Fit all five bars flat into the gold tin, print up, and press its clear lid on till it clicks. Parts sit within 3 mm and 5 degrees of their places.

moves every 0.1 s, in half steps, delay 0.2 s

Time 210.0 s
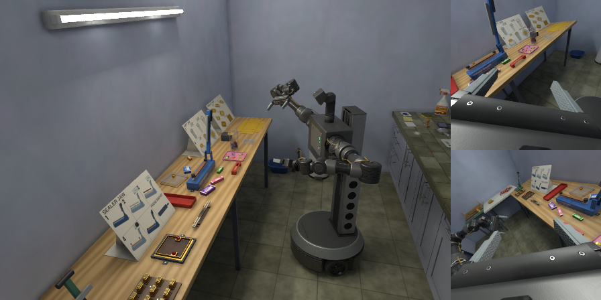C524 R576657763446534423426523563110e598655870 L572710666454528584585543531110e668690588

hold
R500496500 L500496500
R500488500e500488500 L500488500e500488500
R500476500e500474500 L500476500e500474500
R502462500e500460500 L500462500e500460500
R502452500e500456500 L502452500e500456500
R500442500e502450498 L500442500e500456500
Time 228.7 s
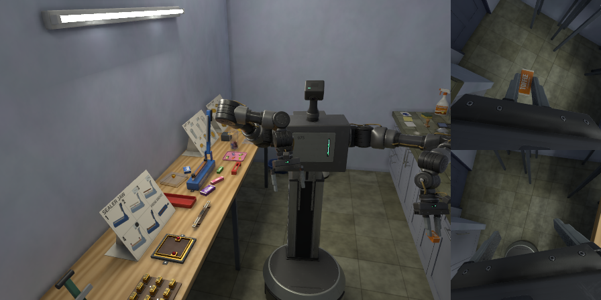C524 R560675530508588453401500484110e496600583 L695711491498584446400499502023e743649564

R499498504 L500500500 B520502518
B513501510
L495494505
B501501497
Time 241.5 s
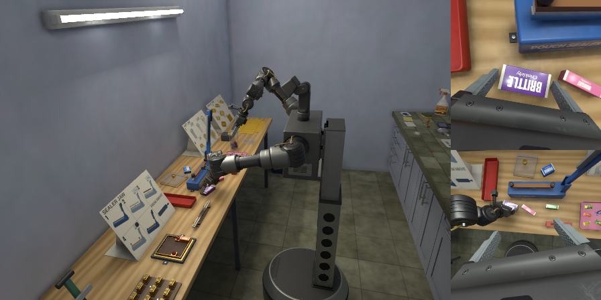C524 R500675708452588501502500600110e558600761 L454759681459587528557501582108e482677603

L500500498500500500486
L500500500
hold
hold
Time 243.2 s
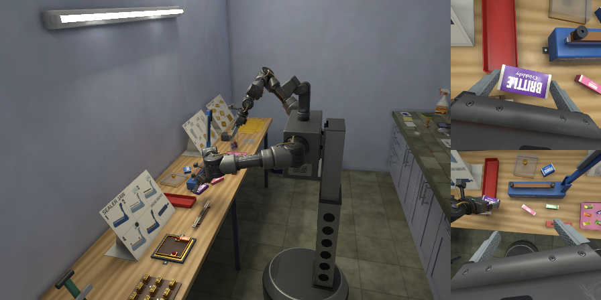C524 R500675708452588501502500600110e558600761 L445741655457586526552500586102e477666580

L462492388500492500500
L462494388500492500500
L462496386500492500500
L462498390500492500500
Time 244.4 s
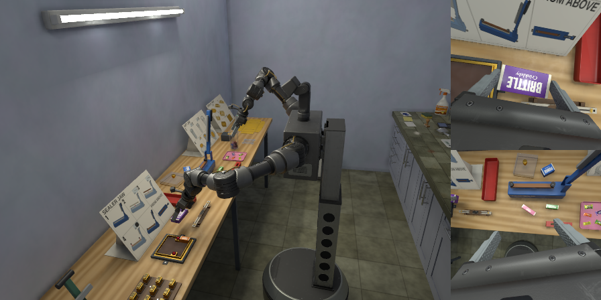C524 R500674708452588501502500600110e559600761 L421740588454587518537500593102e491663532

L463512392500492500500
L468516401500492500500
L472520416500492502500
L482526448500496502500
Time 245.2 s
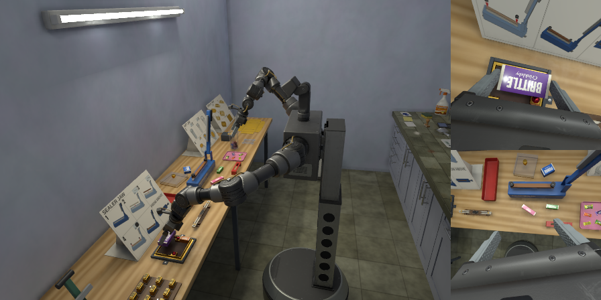C524 R500674708452588501502500600110e559600761 L410748557451586515529500596102e497666524

hold
L500500500
hold
hold
hold
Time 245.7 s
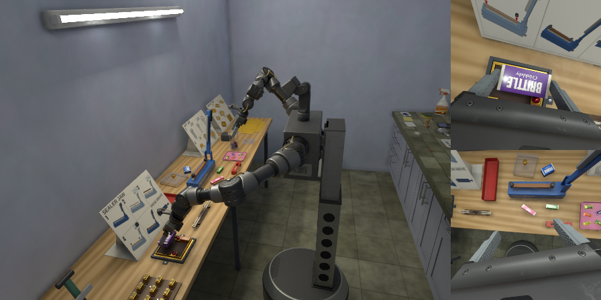C524 R500674708452588501502500600110e558600761 L410749557451586514529500596102e497667524

L498500502
L498504502500500498500
L500508502
L500512500
L500512500
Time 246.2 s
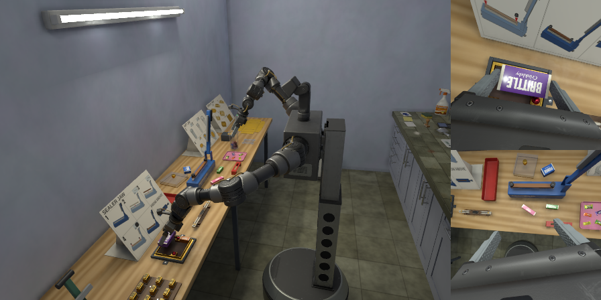C524 R500674708452588501502500600110e558600761 L410749557452586515529500596102e497667524

L502510500
L502510500
L502512498
L500512500
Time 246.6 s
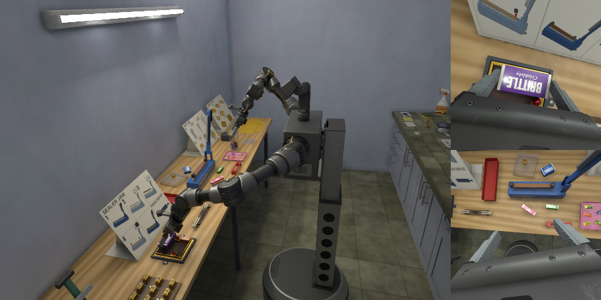C524 R500674708452588501502500600110e558600761 L410751557452587515529500596102e496668525

L500510500
L500510502
L502510500
L502512500
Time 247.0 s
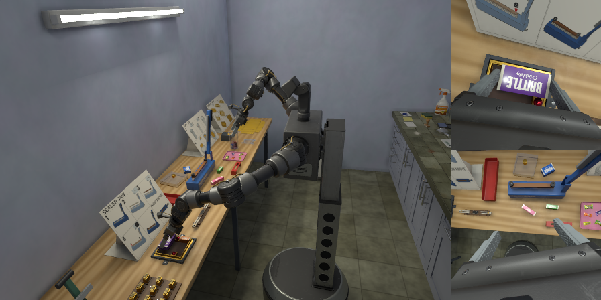C524 R500674708452588501502500600110e558600761 L410754557452587515529500596102e496670526

L500510500
L500506500
hold
hold
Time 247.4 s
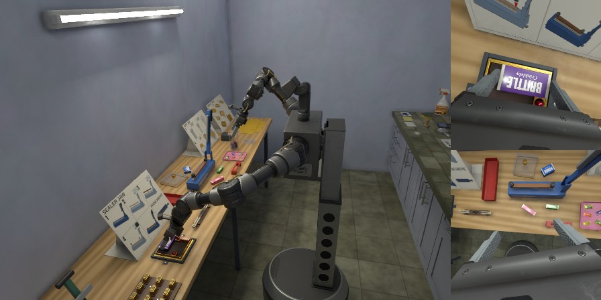C524 R500674708452588501502500600110e558600761 L410756557452587514529500596102e496671526

L500502500500500500510
L500502500500500500508
hold
hold
hold
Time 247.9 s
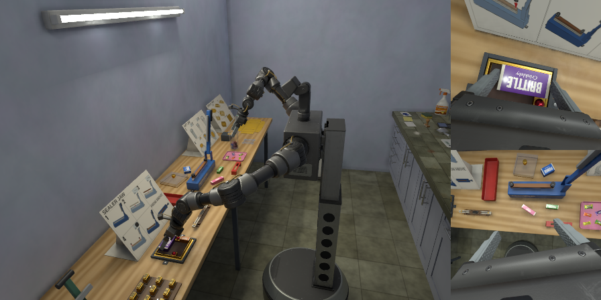C524 R500674708452588501502500600110e558600761 L410756557452586514529500596110e496671526

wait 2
R498514514500504500500 L500478500e501482496
R495530528500506500500 L503458505
R494550548500510500500 L513448533500504500500
R492562560500512500500 L528456565500506498500
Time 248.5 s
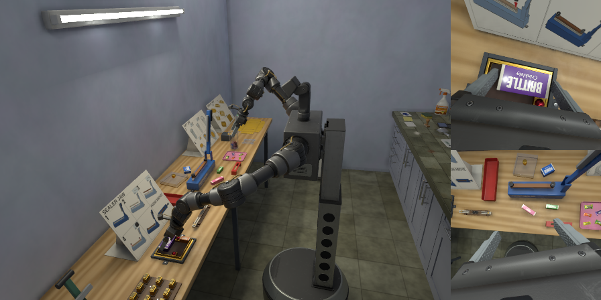C524 R500675708452588502503500600110e558600761 L410756557452587514529500596110e496670526

R491576565500514500500 L537466591498510498500
R491582565500516500500 L544478603498510498500
R489584567500516500500 L545488609500512498500
R488580573500518500500e502558537 L547490609500512500500
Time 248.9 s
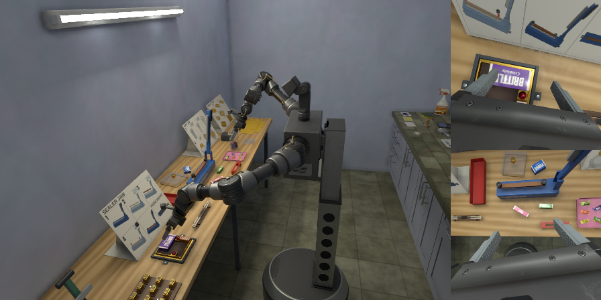C524 R498687719452588505511500599110e557609768 L414746568453587516533500595110e496666525

R489574577500518500500 L547490607500512500500e476494536
R491568578500518500500 L547490609500512498500
R492562572500516500500 L547492609500512498500
R491552563500514502500 L546494611500512500500
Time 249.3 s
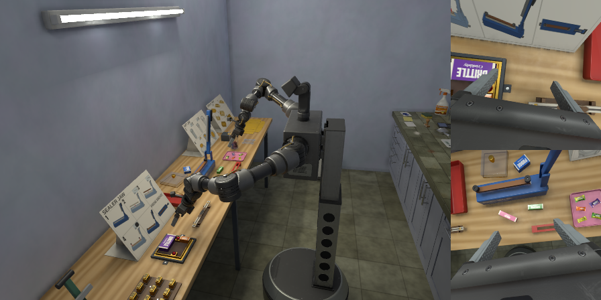C524 R496703733454588511523500597110e556621775 L424744589454587519540501592110e492665530

R492536545502510502500 L547494609500512500500
R495522530502508502500 L548496610500512498500
R498510514 L547498609500512498500e468498572
R501504504500502500500 L547500609500512500500e470500580
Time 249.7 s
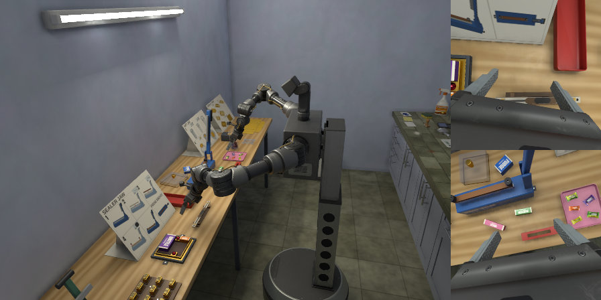C524 R494714746455588515532500595110e559631781 L433743611456587523547501588110e487665541

L546500611500512500500e472498582
L546500611502512500500
R500500500 L545502609502512500500
L547504609500512500500
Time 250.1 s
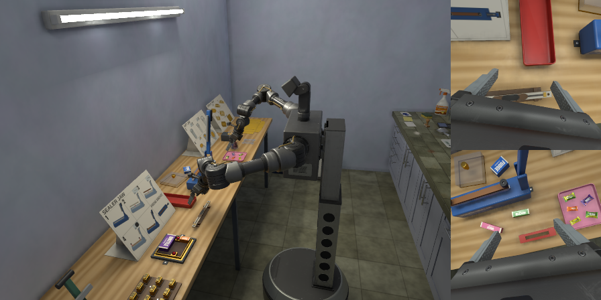C524 R494715748455588516534500594110e559632782 L442743633459587526554500584110e481665556

L547506609500512500500
L547506609500510500500
L545508609502510500500
L545508609502512502500
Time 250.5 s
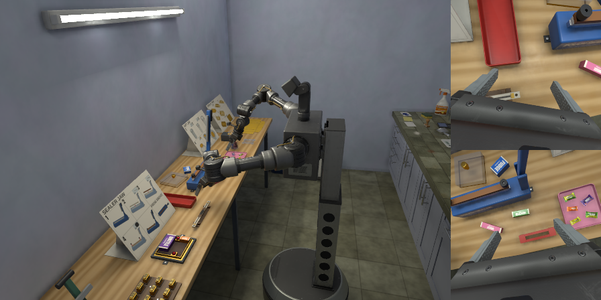C524 R494715748455588516534500594110e559632782 L452743655461587530561500579110e478667575

L543510607502512502500
L545510609500512502500
L544512611502512500500e522504601
L541512608502510500500e526508596
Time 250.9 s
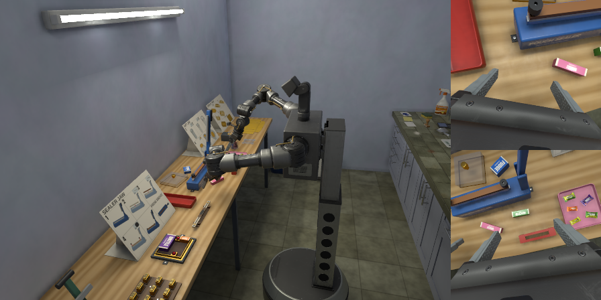C524 R494715748455588516534500594110e559632781 L461745677463587534567500574110e479670595

L532512599502510502500e530510588
L526514589502508502500
L514512563502506502500
L505512543
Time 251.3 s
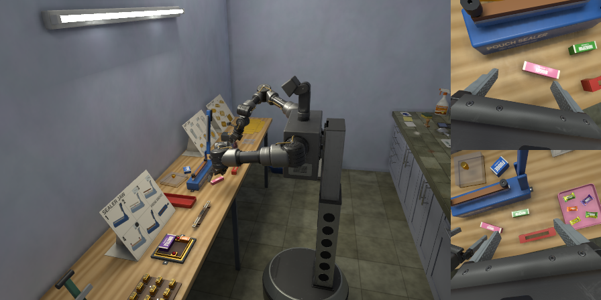C524 R494716748455588516534500594110e559632782 L469748699465586537573500569110e484672615

L499506520500502500500
L499502506
hold
hold
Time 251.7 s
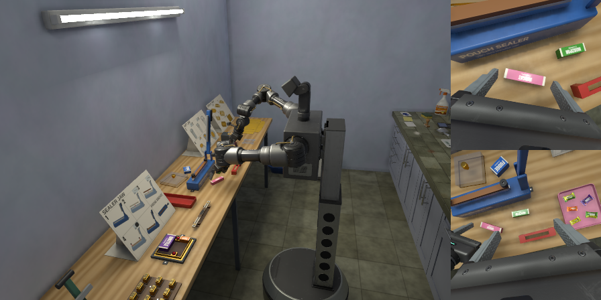C524 R494715748455588516534500594110e559632782 L471750709466586538574500567110e488673624

hold
L495518505
L492536511
L492542511
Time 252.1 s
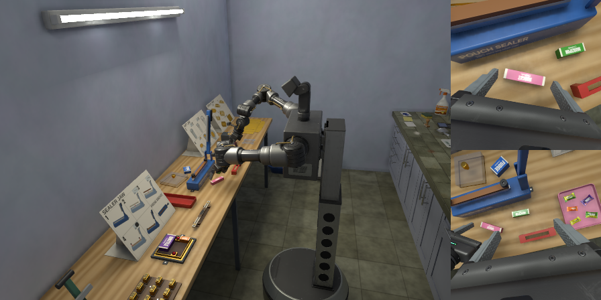C524 R494715748455588516534500594110e559632781 L470750709466586538575500567110e488673623

L492532509
L495520505
hold
hold
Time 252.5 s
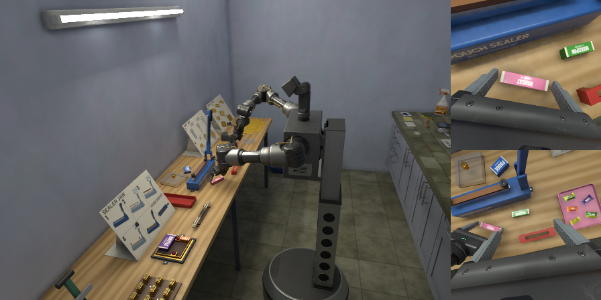C524 R494716748455588516534500594110e559632782 L469757711466586538575500567110e490677626

L500498498502500500485
hold
L500500500
hold
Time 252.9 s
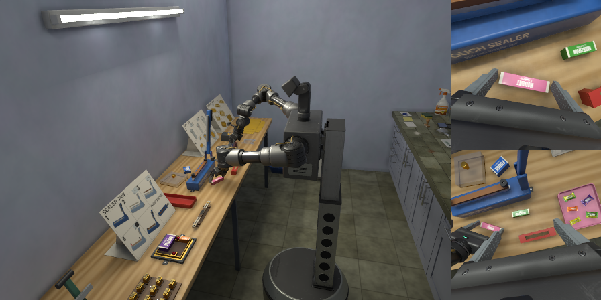C524 R494715748455588516534500594110e559632782 L469758711466586538575500567105e490678626

hold
hold
L502482500500500500490
L502460500
L501434496
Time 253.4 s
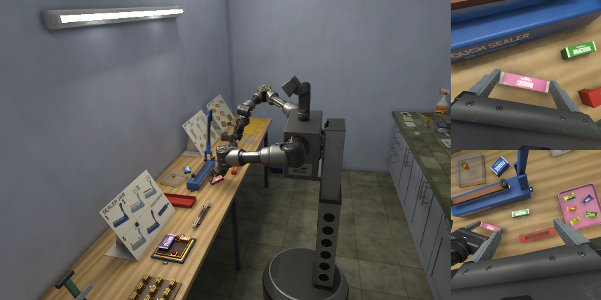C524 R494715748455588516534500594110e559632782 L469758711466586539575500567101e490678626

R500502498 L506420491
R490518498 L523420471
R480538497500500500489 L538432454
R471564493500502500500 L542446444
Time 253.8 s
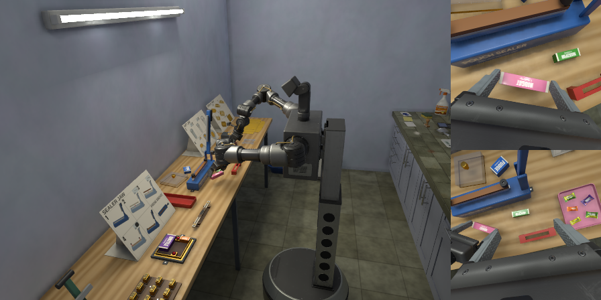C524 R494716748455588516534500594110e559632781 L470745710465585539575500567101e488671624

R463584490500502502486e457552481 L539456450
R454594486500502502500 L531472461
R445594489500502502500 L520480475
R448588495 L510492488
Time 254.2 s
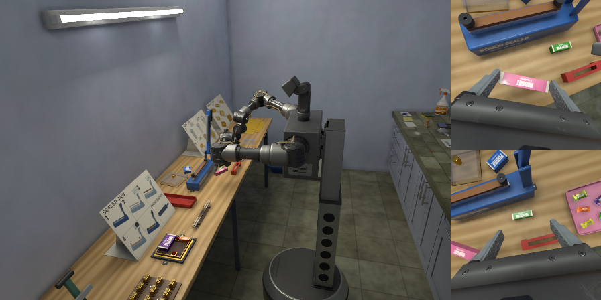C524 R488730746455588517535500594096e553640779 L478734700465585539575500567101e484665616

R453578502502502502500
R467556505
R479538503
R489518502
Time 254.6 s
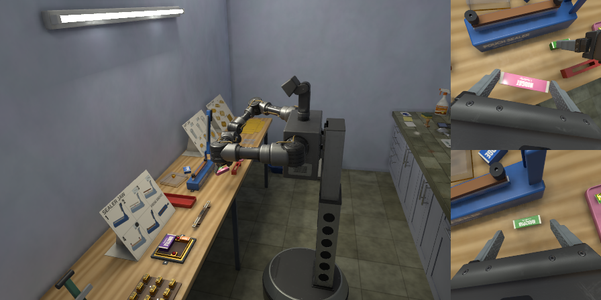C524 R478747746455587518536500593096e545652774 L479733698466586539574500567101e483663615

hold
hold
hold
R493518505498500500496
R486536510498500500491
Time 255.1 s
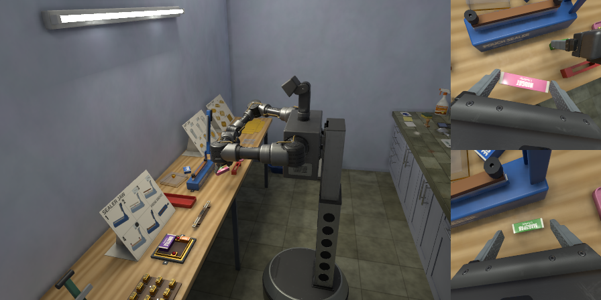C524 R476750746454587518536500593096e543657773 L480733698466586539575500567101e483663615

R486542510
R487532506
R494518501
R498506500 L500498498
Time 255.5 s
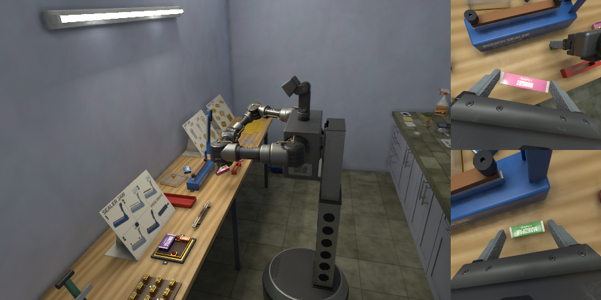C524 R474756748455587517536501593087e543661772 L480733698466586539575500567101e483663615

hold
R500500500500500500481
hold
hold
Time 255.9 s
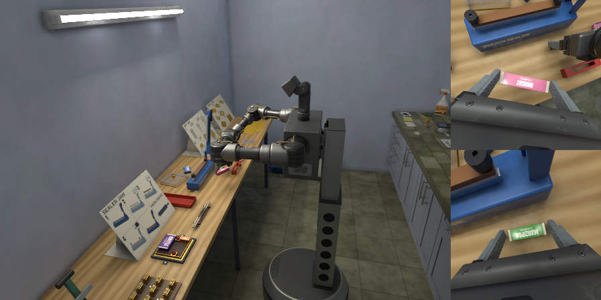C524 R473758748454587517536501593087e543662772 L480733698466586539575500567101e483663615

hold
hold
hold
hold
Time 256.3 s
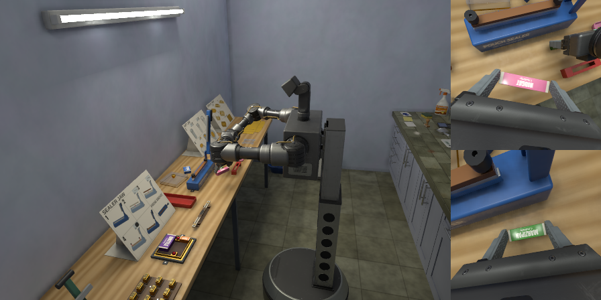C524 R473758748455587517536501593076e543662771 L479733698466586539575500567101e483663615

R502500500500500500490
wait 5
R500478500e498478500
R500454500
R500424498
R507406497
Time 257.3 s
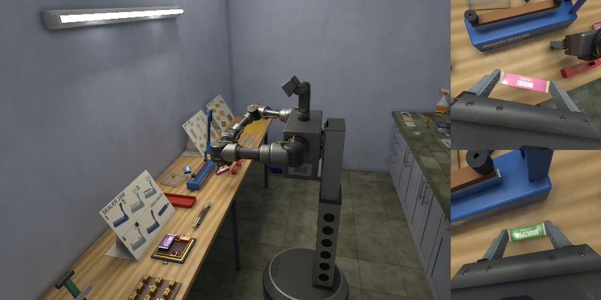C524 R473756748454587517536501593075e543661772 L479733698466586538575500567101e483663615

R524396500
R544400501
R561406500
R569412499502502500500e541432521
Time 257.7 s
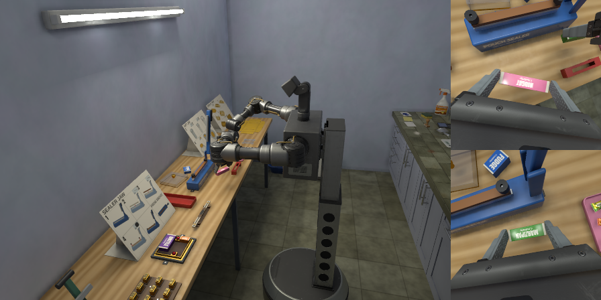C524 R476738748454587517536501593075e545650774 L479733698466586539575500567101e483663615

R569422499
R561436500
R547452500
R530468501500502498500
